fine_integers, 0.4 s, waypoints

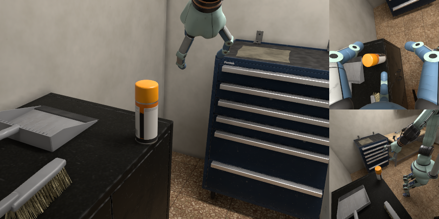R 356 221 286, 58 -22 -78, -81 -9 -58, 95, tips 0 -56 147, 48 28 146, -48 28 146. Camera -284 550 462, 84 -33 -43, -35 -94 3
35603,22130,28637,-19470,19205,-8770,9538,0,-5565,14660,4826,2782,14635,-4827,2782,14635

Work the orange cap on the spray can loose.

36563,23931,27689,-16618,21759,-6497,9576,0,-5590,14607,4863,2802,14634,-4864,2803,14634
